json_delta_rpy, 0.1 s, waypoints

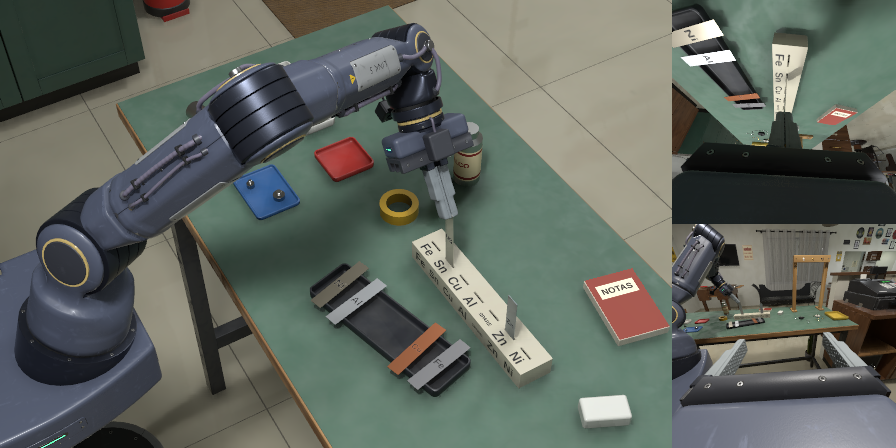R 428 -94 1067, 15 99 -7, 99 -14 7, 110. L 200 655 980, 58 -1 -81, 1 100 -1, 0. Camera 1042 75 2049, -61 30 -73, 48 88 -4

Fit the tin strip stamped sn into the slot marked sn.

{"right": {"position": {"x": -0.7, "y": -0.5, "z": 0.1}}, "left": {"position": {"x": 1.5, "y": 0.6, "z": -2.3}, "rotation": {"roll": 0.2, "pitch": 1.3, "yaw": 0.0}}}
